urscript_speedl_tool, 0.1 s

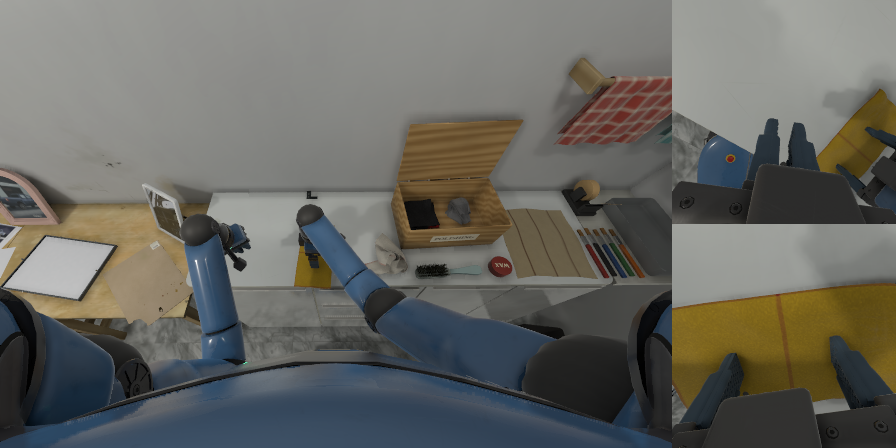R -72 818 394, 0 100 0, 1 0 100, 88. L -283 698 356, 7 95 31, 87 -21 45, 13. Base. Head 0 58. Camera 832, 0 85 53, 100 0 0

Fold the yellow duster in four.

speedl(in_tool([0.001, 0.000, -0.015, 0.00, 0.00, 0.00]), a=5) # right
rq_move(16) # right
speedl(in_tool([0.000, 0.000, 0.000, 0.00, 0.00, 0.00]), a=5) # left
rq_move(219) # left
set_base([0.000, 0.000, 0.00])
set_head([0.00, 0.00])
